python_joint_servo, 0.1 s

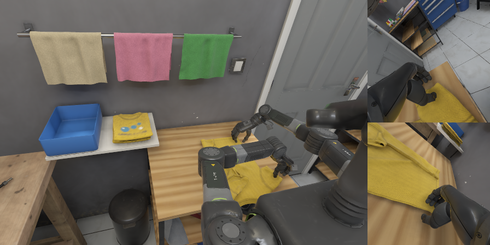R joints 84 25 -83 36 120 -71 -77, 645 -203 16, 1 3 -100, 20 98 3, 31, tips 15 24 124, 21 69 125, 4 70 125, -12 70 121, -27 72 109. L joints 79 -13 -89 74 71 -53 3, 375 -276 17, 0 1 -100, -10 99 1, 35, tips 15 -22 125, 21 -72 126, 4 -72 125, -12 -73 122, -28 -75 109. Torso joints 234. Base. Camera -87 374 731, 78 -24 -58, -25 -97 6
right.servo_j([1.463, 0.442, -1.445, 0.622, 2.092, -1.231, -1.347])
right.gripper.move(0.031)
right.move_thumb(0.015, 0.024, 0.124)
right.move_index(0.021, 0.069, 0.125)
right.move_middle(0.004, 0.070, 0.125)
right.move_ring(-0.012, 0.070, 0.121)
right.move_little(-0.027, 0.072, 0.109)
left.servo_j([1.377, -0.225, -1.555, 1.289, 1.240, -0.929, 0.051])
left.gripper.move(0.035)
left.move_thumb(0.015, -0.022, 0.125)
left.move_index(0.021, -0.072, 0.126)
left.move_middle(0.004, -0.072, 0.125)
left.move_ring(-0.012, -0.073, 0.122)
left.move_little(-0.028, -0.075, 0.109)
torso.move(0.234)
base.move(0.000, 0.000, 0.000)

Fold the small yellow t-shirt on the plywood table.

right.servo_j([1.461, 0.437, -1.444, 0.611, 2.092, -1.233, -1.353])
right.move_middle(0.004, 0.069, 0.125)
left.servo_j([1.374, -0.224, -1.557, 1.287, 1.239, -0.926, 0.049])
left.gripper.move(0.037)
left.move_thumb(0.015, -0.020, 0.125)
